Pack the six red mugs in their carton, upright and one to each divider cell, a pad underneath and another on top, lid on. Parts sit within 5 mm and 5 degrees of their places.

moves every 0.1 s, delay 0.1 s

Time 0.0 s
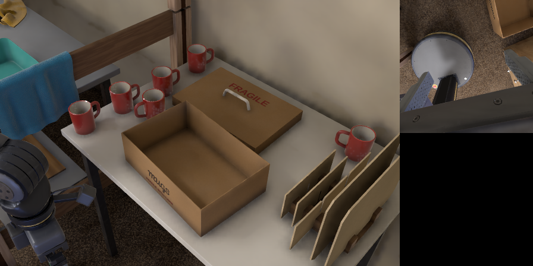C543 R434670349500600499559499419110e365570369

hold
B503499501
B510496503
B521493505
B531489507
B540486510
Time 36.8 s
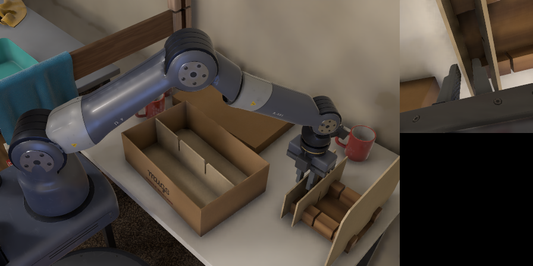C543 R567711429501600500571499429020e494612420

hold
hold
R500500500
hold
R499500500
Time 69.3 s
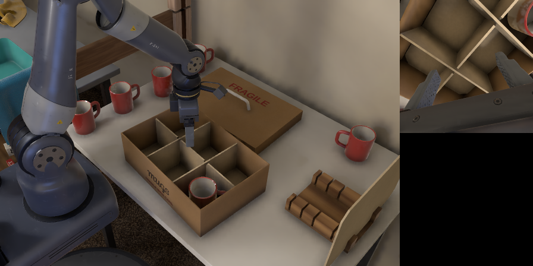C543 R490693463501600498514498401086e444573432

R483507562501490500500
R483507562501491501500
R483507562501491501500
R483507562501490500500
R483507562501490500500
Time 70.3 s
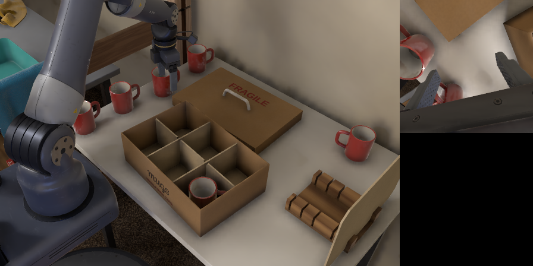C543 R471699531501600499548499412086e442594471

R486506550501492500500
R491509535500494500500
R495511519
R498508507501499500500
hold
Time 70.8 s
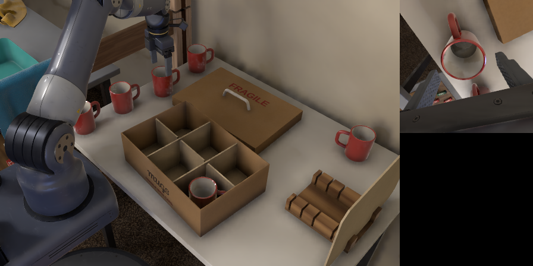C543 R465704551501600498557498418086e440607482

hold
hold
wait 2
R501498497
hold
hold
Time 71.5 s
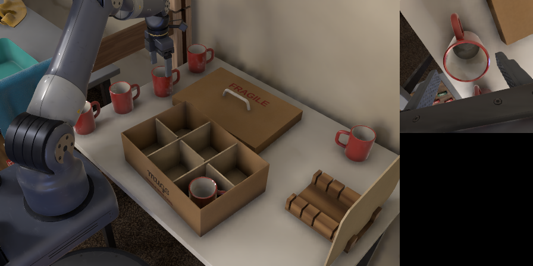C543 R466704551501600499557499418086e441606481

hold
R500505499501500501500
R501512499
R501519499
R500522499501501500500
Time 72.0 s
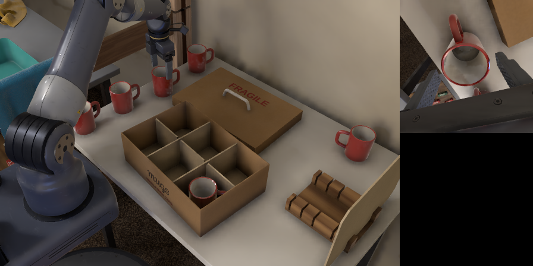C543 R466709551500600500557500418086e442608482

R500519499
R500514498500500500500
R500506499
R500501499
hold
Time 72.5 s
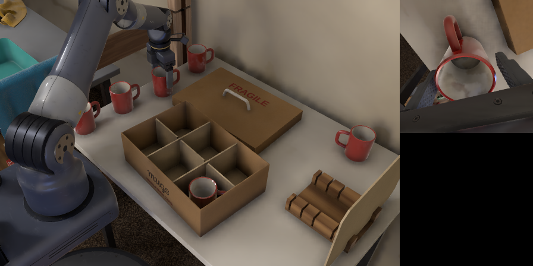C543 R466716551500600500557500418086e442612484

R500499498500500500460
R500499499500500500460
R500500499500500500460
R500500499500500500460
R500500498501500500490
R500500498501500500490
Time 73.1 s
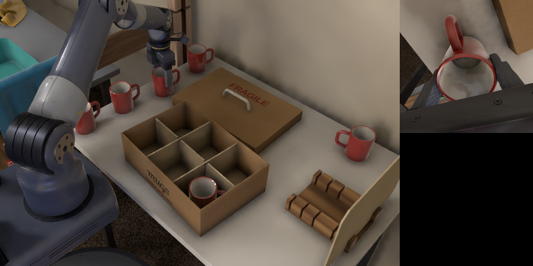C543 R466716551500600501557500418070e442612484

R500500499500500500490
hold
hold
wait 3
R500490499
R500478499
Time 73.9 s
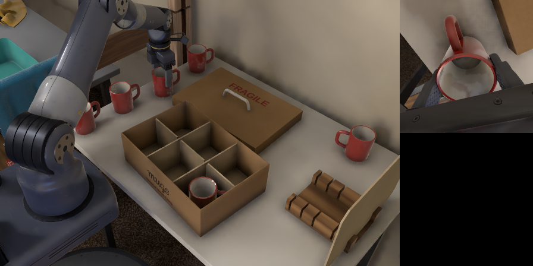C543 R466716551500600500557500418070e442611484

R500461499
R500448498
R503442493500502500500
R507444485500503500500
R513455470500506500500
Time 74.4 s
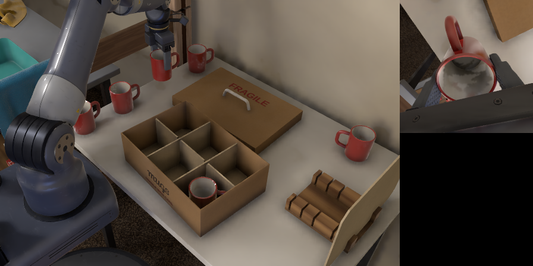C543 R467690548500600500555500416070e440598475

R518469455500510500500
R522485446499512500500
R523495444499512499500
R524499442499512499500
R524499441499513500500
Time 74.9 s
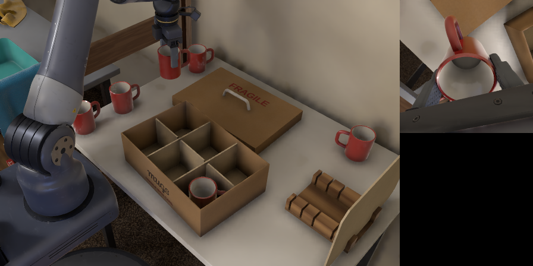C543 R477682524501600500539499408070e442583457

R524499442499513500500
R524499442499513499500
R524499442500513499500
R524499442500512499500
R524499442499512499500
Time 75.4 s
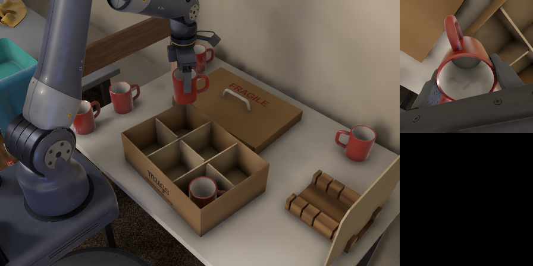C543 R491682493501600499515499401070e445575440

R523499444499512500500
R522499447500512500500
R520499453500510499500
R514502466499507499500
R509505479499505500500
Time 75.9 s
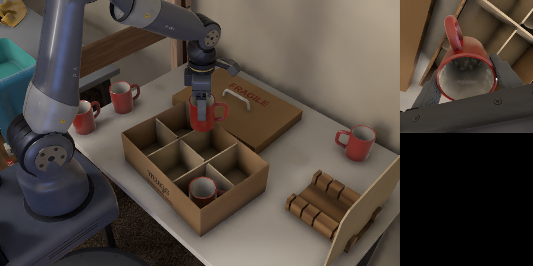C543 R502683465501600499494499400070e446573429

R504504491
hold
R500499500
hold
hold
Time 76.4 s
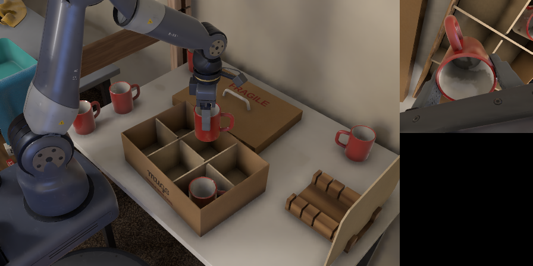C543 R504684462501600498491498400070e448573429

hold
R499499500
hold
R499499500
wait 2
R500509500501500500500
R500520500
R500533499501500500500
R500541499
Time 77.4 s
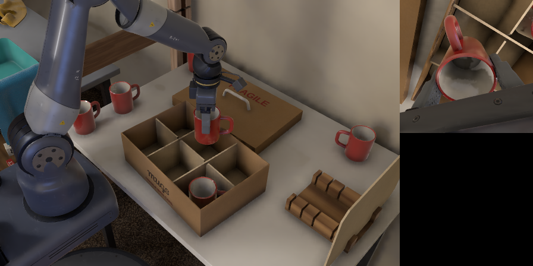C543 R504693462501600499492499400070e452576432

R500541499
R501536499
R501528499
R501523499
R501516499
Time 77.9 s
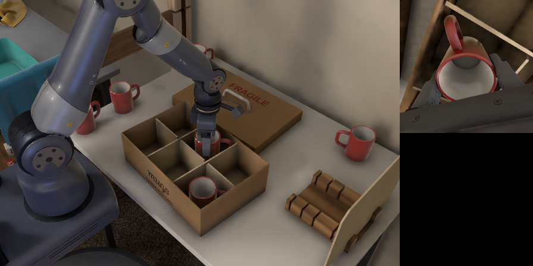C543 R505711462501600499492500400070e463584438

R500510499500501500513
hold
R499501499
hold
hold
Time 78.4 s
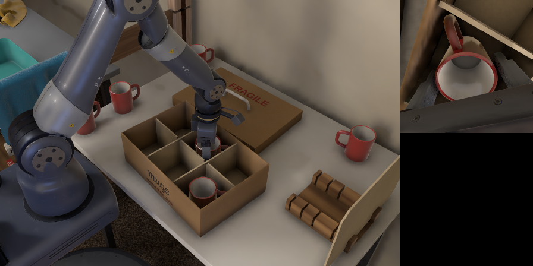C543 R505715462501600499491500400083e465586439

R500499500
hold
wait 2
R500489499
R500477499
R500462500
